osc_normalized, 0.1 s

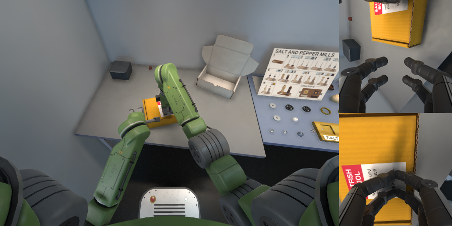R 528 11 89, 0 0 -100, -97 -23 0, 0, tips 19 -5 145, 18 5 145, -18 5 145, -18 -4 145. L 442 144 145, 62 16 -77, -74 -19 -64, 27, tips 18 22 147, 18 -21 146, -18 -21 146, -18 21 146. Base. Head 0 57. Camera 102 1 725, 54 0 -84, 0 -100 0

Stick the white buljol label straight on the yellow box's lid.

[0.009, -0.014, 0.060, 0.000, 0.000, 0.000, 0.30, 0.000, -0.060, 0.001, 0.000, 0.107, 0.007, 0.000, 0.101, 0.007, 0.000, -0.102, 0.007, 0.000, 0.000, 0.000, 0.000, 0.000, 0.000, 0.11, 0.000, 0.029, 0.000, 0.000, -0.029, 0.000, 0.000, -0.027, 0.000, 0.000, 0.027, 0.000, 0.000, 0.000, 0.000, 0.000, 0.000]
